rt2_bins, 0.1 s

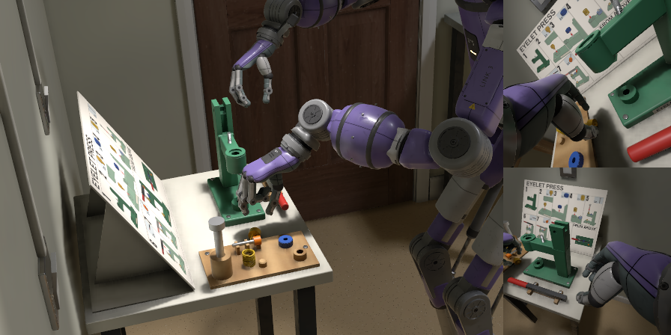R 472 -212 163, 0 47 -88, 100 0 0, 30, tips 15 25 125, 21 69 125, 4 70 125, -12 70 122. L 553 86 58, 20 11 -97, -98 -2 -20, 21, tips 15 -22 125, 15 -71 125, 6 -44 74, -10 -40 66. Base. Camera 832 1398 904, -18 -86 -49, -97 24 -7

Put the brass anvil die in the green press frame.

0 128 128 128 128 128 128 175 128 128 128 128 128 128 128 128 128 128 128 128 129 131 127 139 131 121 200 128 128 128 128 128 128 128 128 128 128 128 128 128 128 128
